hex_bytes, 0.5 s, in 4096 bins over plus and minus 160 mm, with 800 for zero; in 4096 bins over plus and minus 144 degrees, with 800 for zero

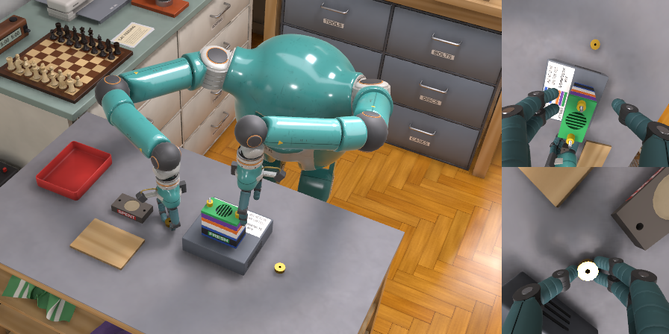R -169 1350 1223, 0 100 0, -39 0 92, 18, tips 0 -17 144, 12 19 146, -12 18 145. L 33 1179 1123, 0 100 0, -23 0 -97, 71, tips 0 45 145, 12 -43 147, -12 -44 146. Base. Camera 1366, 2 68 73, 100 -3 0

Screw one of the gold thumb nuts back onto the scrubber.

803804806800800800F8E8007D5821800812813800817819B568F28BE7FF8025749D980075F800800897800800897800800800800
